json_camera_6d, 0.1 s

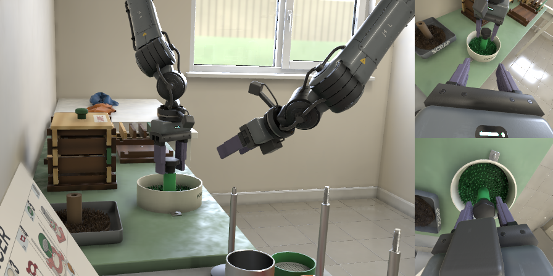R -94 74 1231, -4 98 20, 75 -11 66, 53. L 58 25 1087, -65 41 64, 66 -12 74, 60. Base. Camera 1231, 4 -98 -20
{"right": {"position": [-0.094, 0.074, 1.231], "rotation": [-0.664, -0.172, 0.727, 0.746, -0.105, 0.657], "gripper": 0.053}, "left": {"position": [0.058, 0.025, 1.087], "rotation": [-0.378, -0.906, 0.191, 0.661, -0.119, 0.741], "gripper": 0.060}, "base": [0.000, 0.000, 0.000]}

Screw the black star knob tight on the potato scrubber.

{"right": {"position": [-0.094, 0.074, 1.231], "rotation": [-0.664, -0.171, 0.728, 0.747, -0.107, 0.656], "gripper": 0.032}, "left": {"position": [0.058, 0.025, 1.087], "rotation": [-0.378, -0.906, 0.191, 0.661, -0.119, 0.741], "gripper": 0.060}, "base": [0.000, 0.000, 0.000]}
